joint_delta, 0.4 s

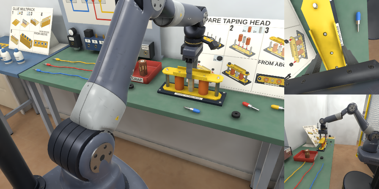R joints -8 50 57 2 73 -97, 625 87 107, -1 2 -100, -97 -26 0, 56. Torso joints 470. Camera -81 -358 565, 57 61 -56, 68 -72 -9

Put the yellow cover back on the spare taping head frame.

R500501501500499500512
